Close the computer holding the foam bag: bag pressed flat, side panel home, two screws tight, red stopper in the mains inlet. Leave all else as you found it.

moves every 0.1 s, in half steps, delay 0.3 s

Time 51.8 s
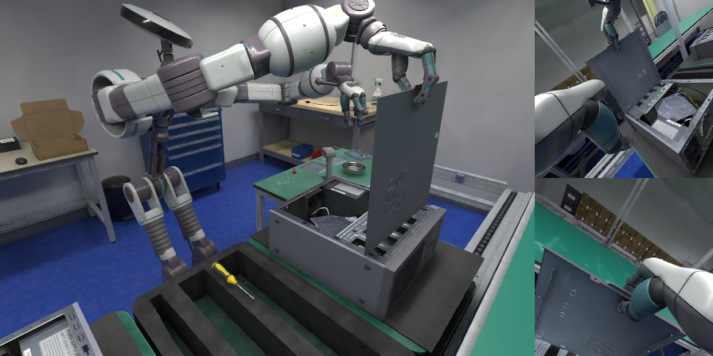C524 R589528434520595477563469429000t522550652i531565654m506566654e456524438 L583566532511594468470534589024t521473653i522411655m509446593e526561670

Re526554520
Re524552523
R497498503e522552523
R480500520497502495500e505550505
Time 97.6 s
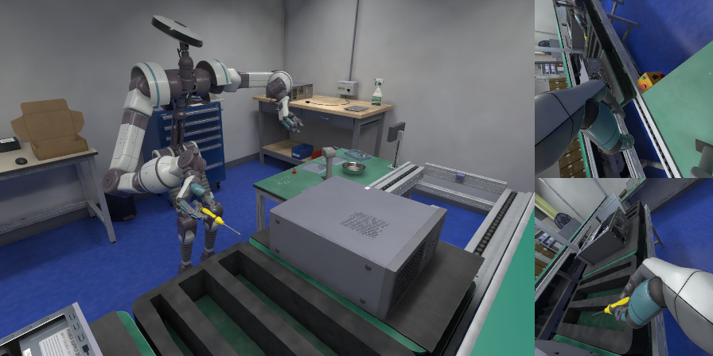C524 R449624471575537446435531431008t523538653i525575655m509556579e329642560 L542599640575565494533470590024t521473653i522411655m509446593e520553777

R469466587516496490500e480512526
R471466588516498490500e488512526
R478470590518498491500e498514525
R491472591518496491500e514516523
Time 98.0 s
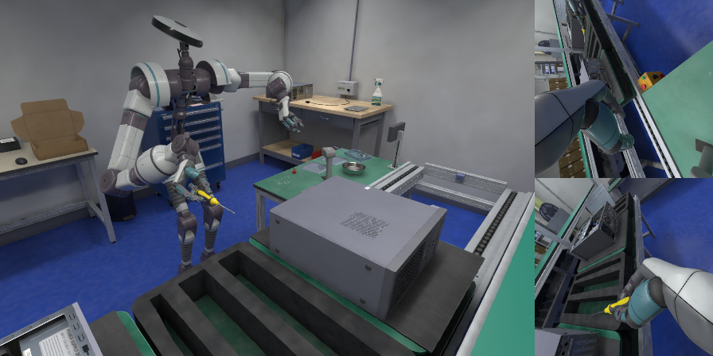C524 R442617490579538451439543434008t523538653i525575655m509556579e324645565 L542599640575565494533470590024t521473653i522411655m509446593e520553777

R520484586523492492500e539520517
R547494577527488491500e565522510
R564500572527486493500e579520509 L502500500
R566502572528486495500e582518512
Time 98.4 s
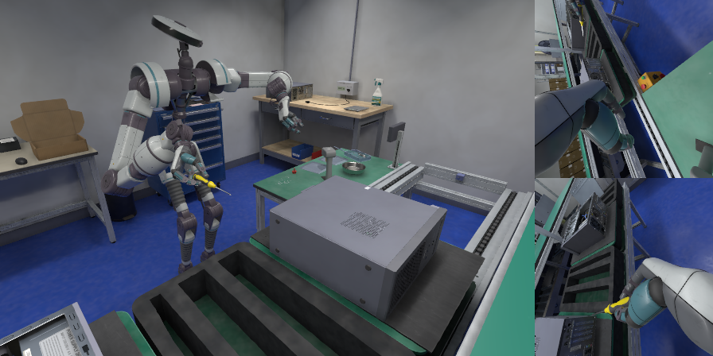C524 R438611509582538458443555439008t523538653i525575655m509556579e327649571 L542599640575565494533470590024t521473653i522411655m509446593e520553777

R565498574525486494500e581516516
R561500577525488494500e578516521
R557500578525488494500e577516526
R556496581525488494500e575514528
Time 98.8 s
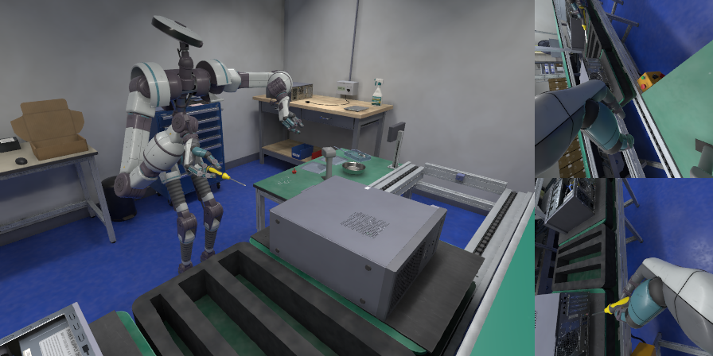C524 R451611525588540473452569446008t523538653i525575655m509556579e343653573 L542599640575565494533470590024t521473653i522411655m509446593e520553777

R554496581523488494500e571512533
R550496582523488494500e564510531
R547496585523488494500e544500509
R545496586523488494500e534498504 L499500502
